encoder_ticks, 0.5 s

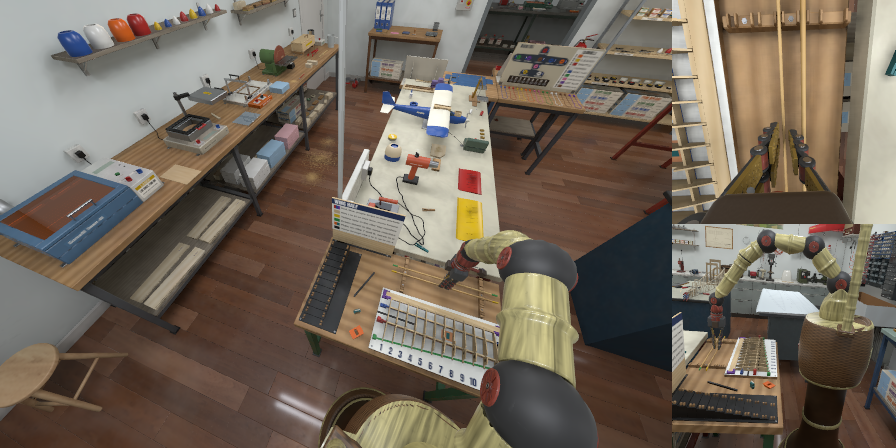R joints -8 44 34 68 0 34 -98, 683 91 56, 0 0 -100, 96 27 0, 14. Torso joints 415. Base. Camera 43 237 1040, 51 36 -78, 58 -82 0
1958,2547,2432,2821,2048,2433,933,14,415,0,0,2048

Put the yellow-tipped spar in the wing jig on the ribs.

1957,2563,2434,2811,2047,2426,935,14,415,0,0,2048
